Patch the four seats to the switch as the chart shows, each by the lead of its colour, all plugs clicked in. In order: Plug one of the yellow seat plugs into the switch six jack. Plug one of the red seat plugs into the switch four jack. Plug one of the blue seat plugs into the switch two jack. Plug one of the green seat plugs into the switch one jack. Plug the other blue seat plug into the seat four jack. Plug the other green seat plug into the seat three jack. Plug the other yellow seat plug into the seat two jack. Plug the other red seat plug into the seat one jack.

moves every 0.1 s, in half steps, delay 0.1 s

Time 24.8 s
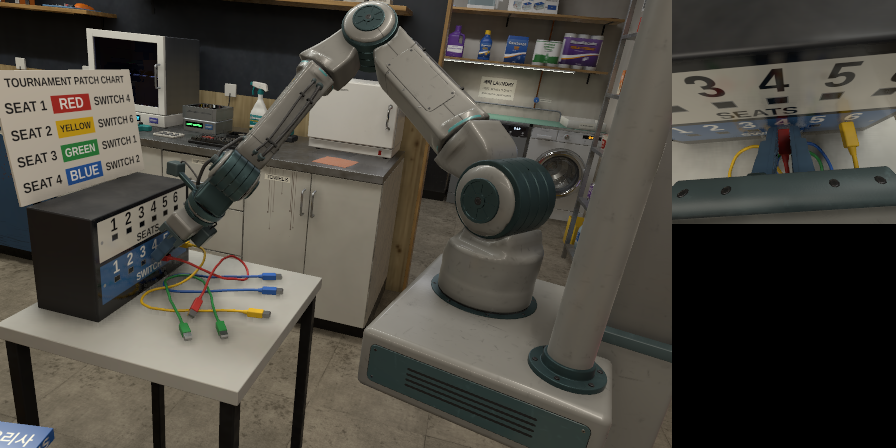C520 R428606461438577517527500596013e518498483

R503500500500500500500
R503500500500500500510
R503500500502500499506
R504500499
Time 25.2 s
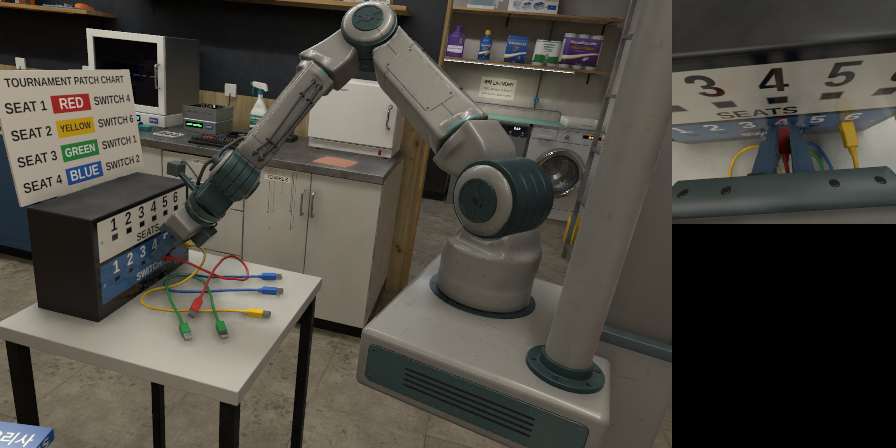C520 R428606461438577517527500596021e518498484

R503500498500500500500
hold
R503500500
R504500499
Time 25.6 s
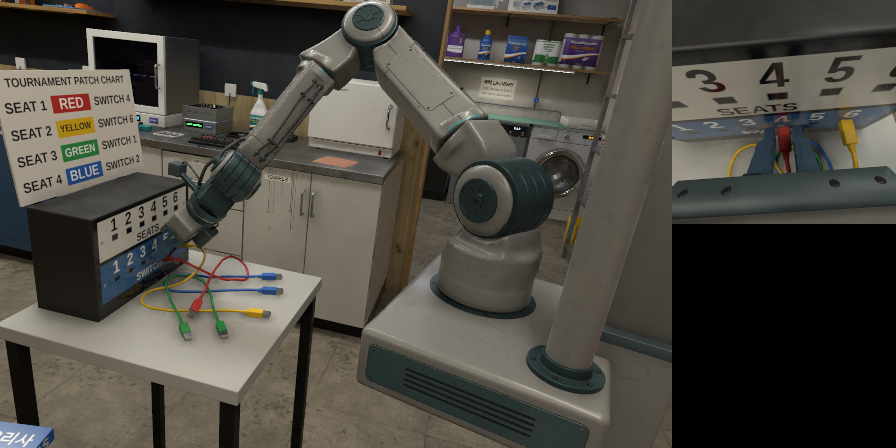C520 R428606461438577518527499596019e518498484

R510500497500500503500
R515500496499500506500
hold
hold
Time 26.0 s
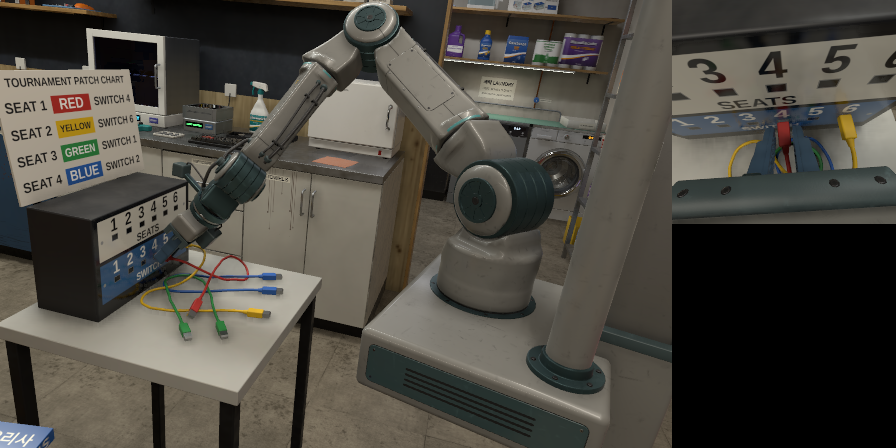C520 R430606460437576517527500596019e520499485

hold
R502500499500500500481
R502500499
hold
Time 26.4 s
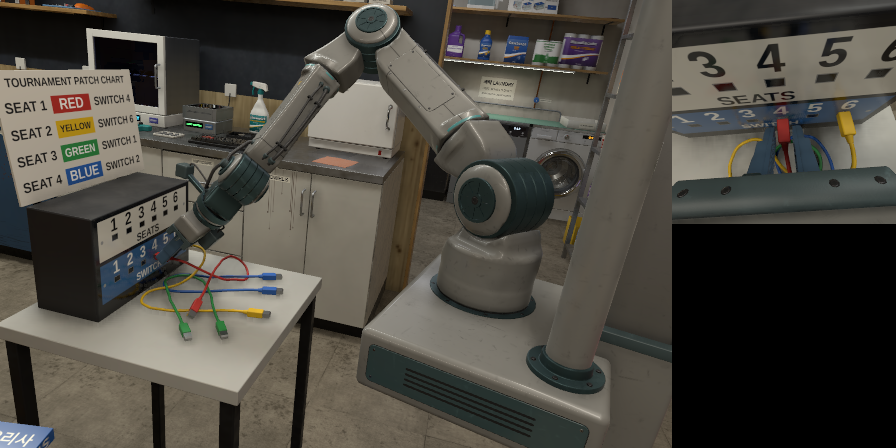C520 R431606460436575518527500596014e520499486

hold
R500500500
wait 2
R496500501
R488500504500500503500
R479500506
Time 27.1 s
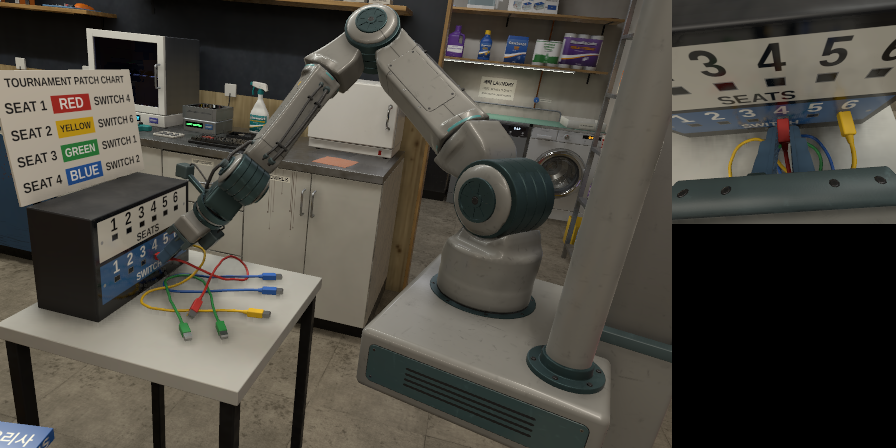C520 R431606460436575518527500596013e520499486

R478502507501500504500
hold
R481502507502500506500
hold
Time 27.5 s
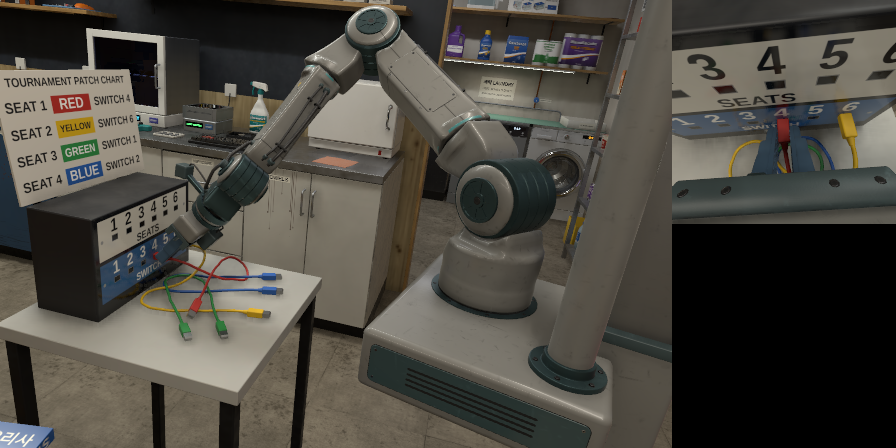C520 R430606460436575517527501596013e520500486

hold
R479500506
hold
hold
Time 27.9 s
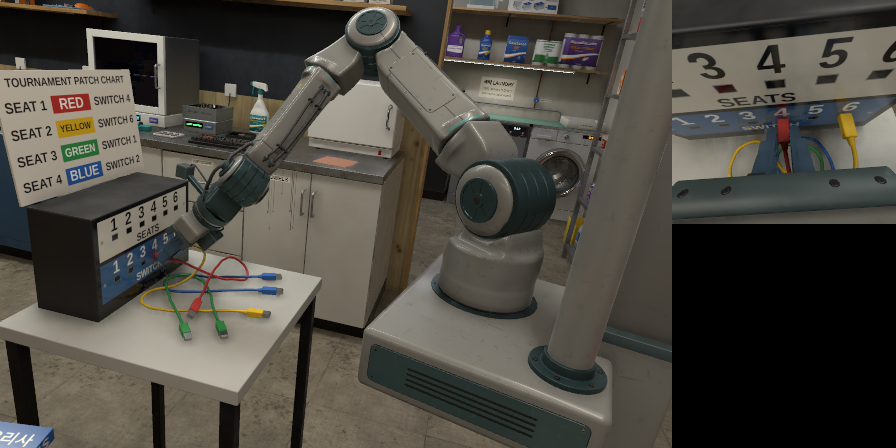C520 R430606460435574517527501596013e520500486

R488500504501500502500
R497500502498500501500
R498500501
R500500500498500501511
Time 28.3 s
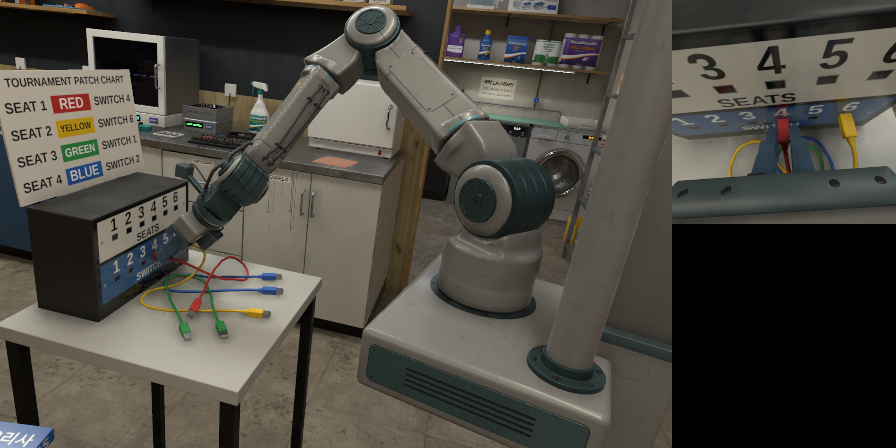C520 R430606460435574517527501596013e520500486

R504496499
R510492497
R519482495502502499500
R528476494499506496500
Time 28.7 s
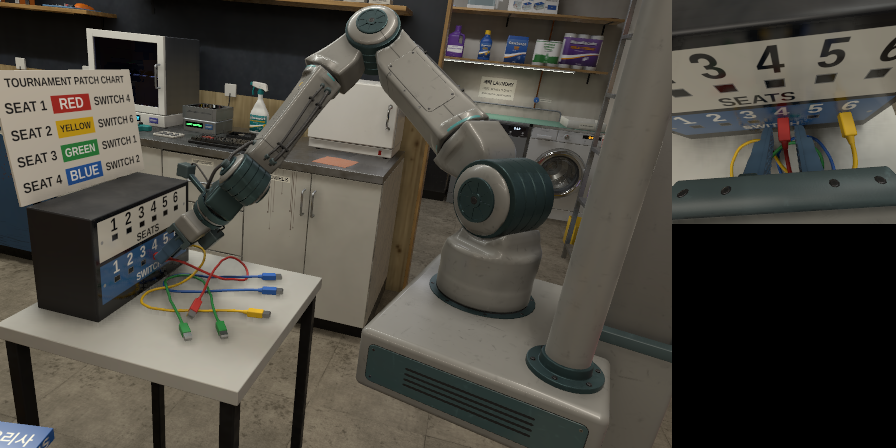C520 R431605460435574517527502596024e521499487

R534472494497516492500
R539476498495528486500
R535484503492544483500e493462455
R532494508491556482500e482478461
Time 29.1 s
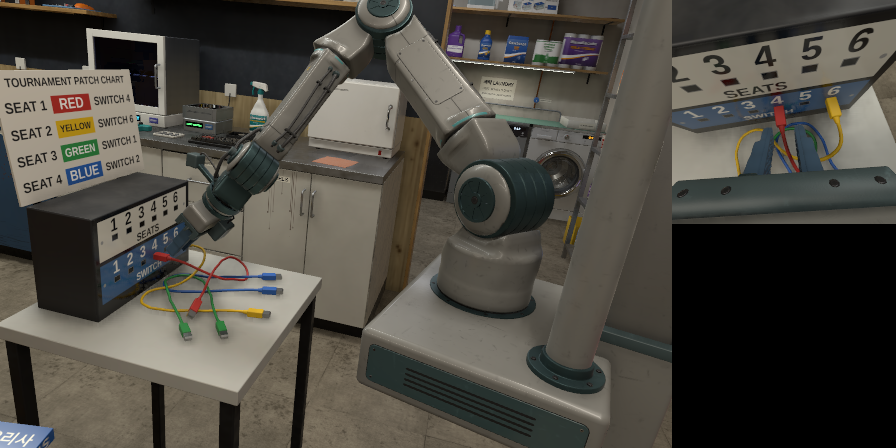C520 R437600459441578522537502593024e523491481

R531504514489564483500e477492470
R531506514490568487500e473502475
R531508514493570491500e471508482
R531508514495568494500e472512486
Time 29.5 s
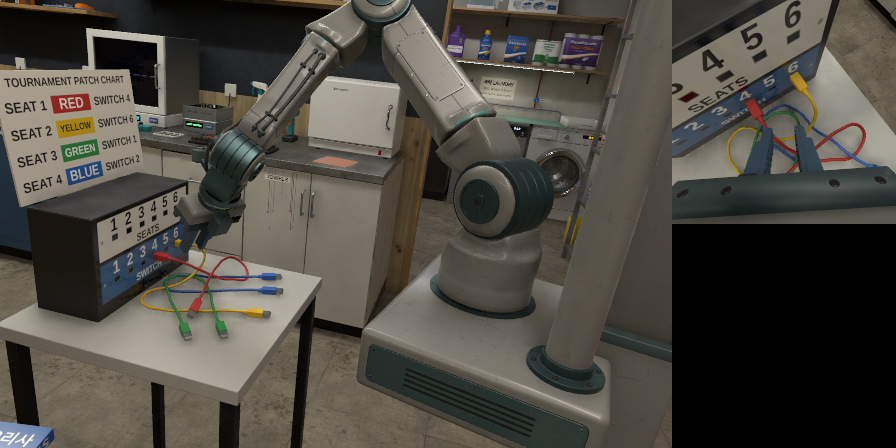C520 R444600461463585537572502569024e520488474

R529508515498568497500e472514486
R531508514500568500500e473514488
R531506514500568500500e473516491
R531506514502568499500e474518492
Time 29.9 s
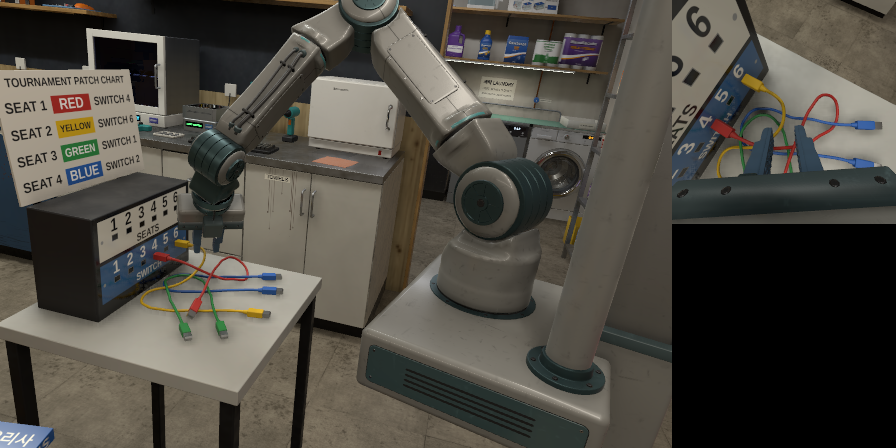C520 R450602464486587547596501527024e514491472

R529508515502568499500e475520494
R531508514504568499500e476522496
R529506515504568499500e480522500
R531508514503568498503e481524505
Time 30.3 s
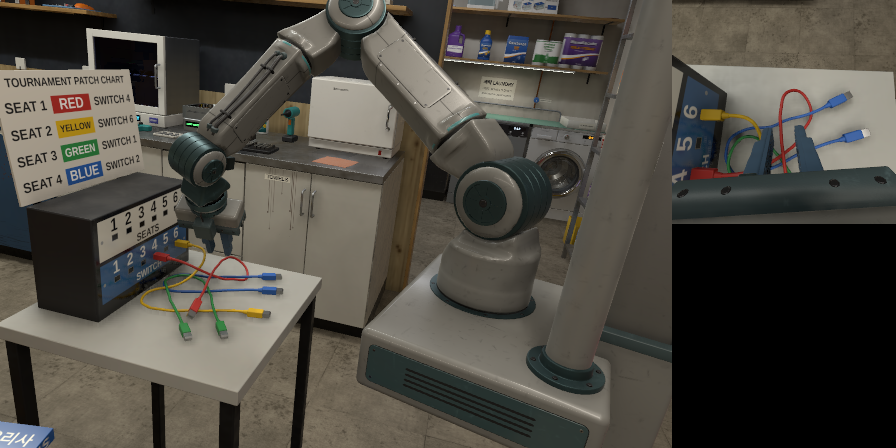C520 R456603467510586550598501480024e510494471

R529508515503568498500e483524508
R531508514503568498500e487524510
R531508514502568496500e493524513
R531508514502568496500e496522518
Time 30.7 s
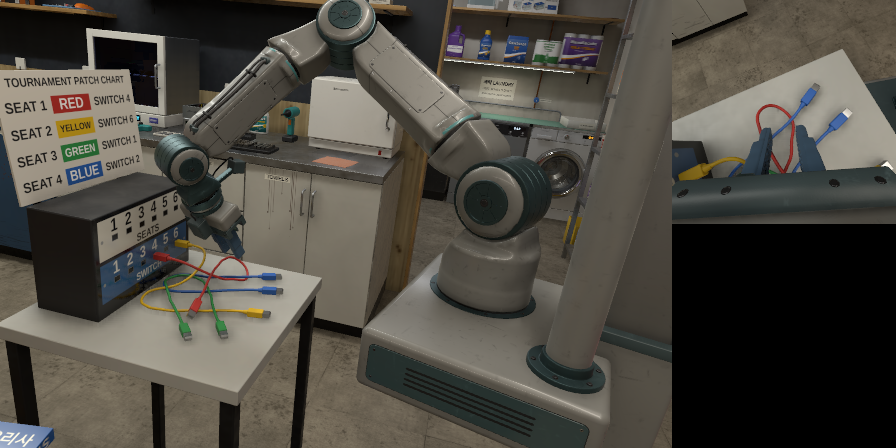C520 R462605470533585542577500437027e507499472

R531510514502564496500e500522523
R531514514502560496500
R531518514500548497500
R527520509500534497500
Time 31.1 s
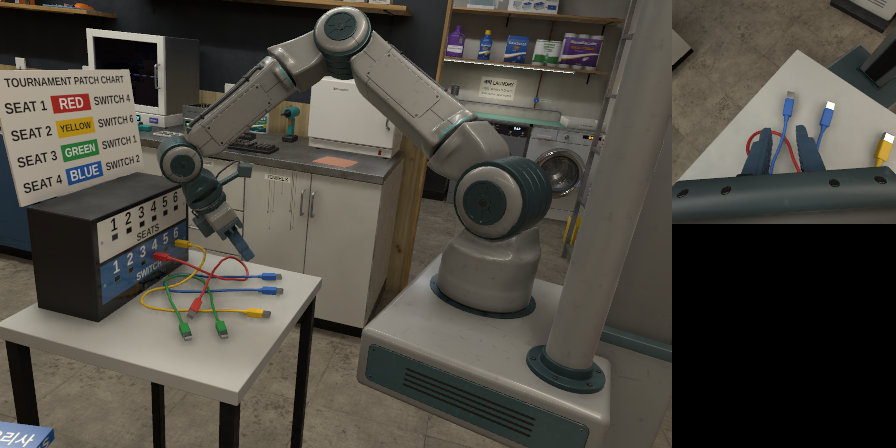C520 R469607473551583523542500409027e507503476

R521518507499518498500
R514516505
R508510504
R503504500502500499500
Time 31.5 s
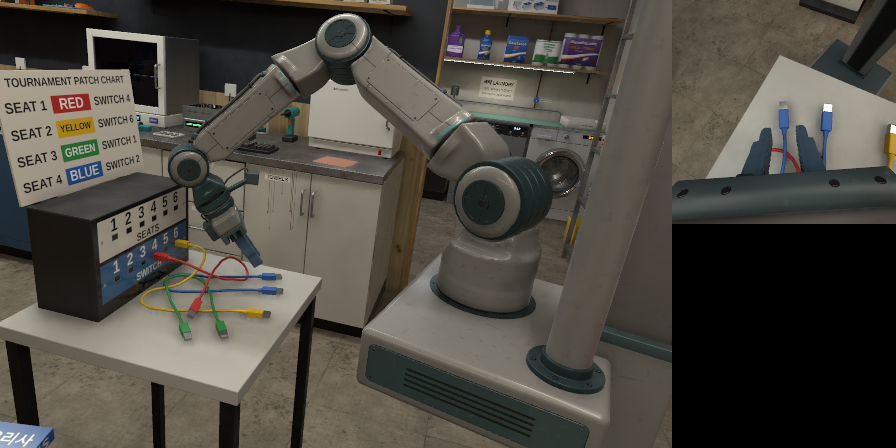C520 R473610474555582514526499403027e508505479

hold
hold
hold
R510512503500502500500
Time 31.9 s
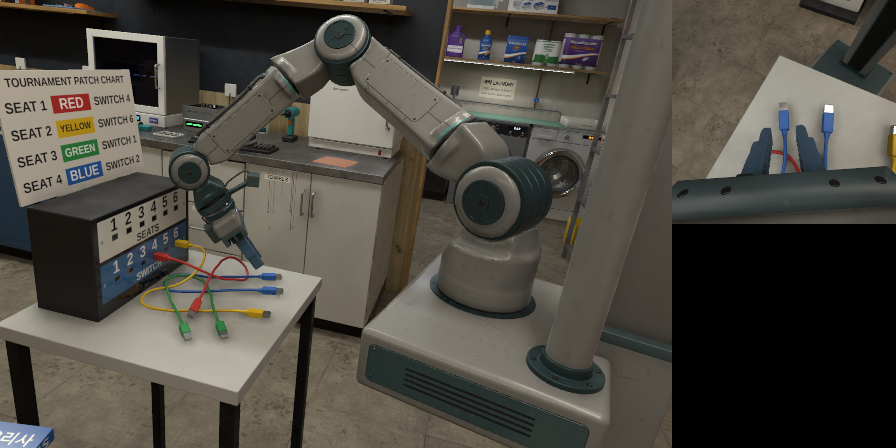C520 R473611474556582515526500403027e507505479

R516524505500506500500
R522532506500506500500
R519530505500504500500
R518524504
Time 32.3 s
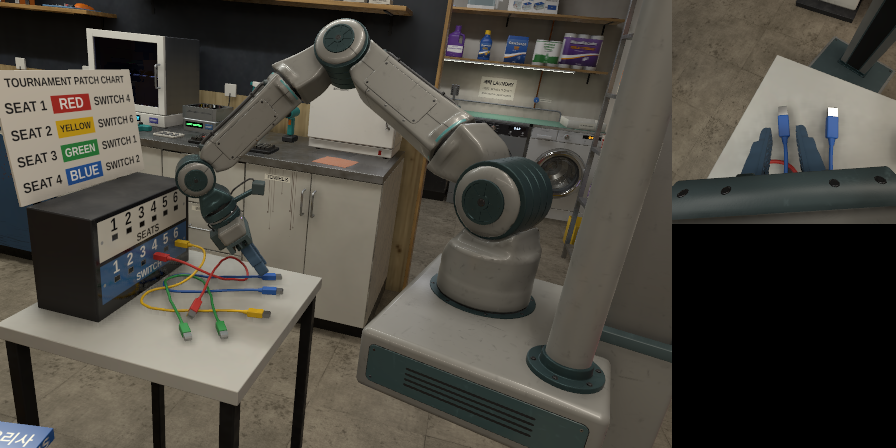C520 R477616475556582513523500403027e507507480

R512518503
R510512503
R506508501500500500473
hold
